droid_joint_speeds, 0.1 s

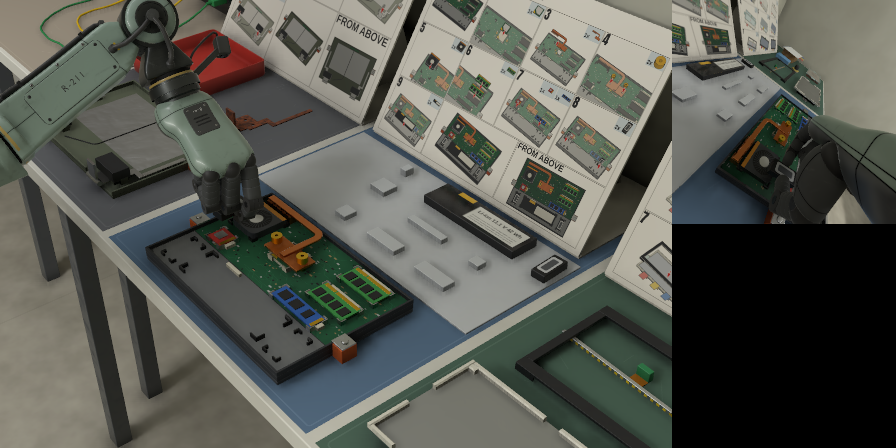R joints -25 2 109 -39 -108 81, 491 58 41, 1 0 -100, 36 -93 0, 7, tips 23 37 128, 25 73 130, 8 54 76, -13 51 68. Torso joints 679. Base. Camera 351 -1024 790, 21 79 -58, 96 -27 -3

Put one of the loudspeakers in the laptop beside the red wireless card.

[-0.07, -0.50, 0.46, 0.00, -0.02, 0.08, 1.00, 0.000, 0.000, 0.000, 0.000, 0.000, 0.000, 0.000, 0.000, 0.000, 0.000, 0.000, 0.000, 0.000, 0.000, 0.000, 0.00]
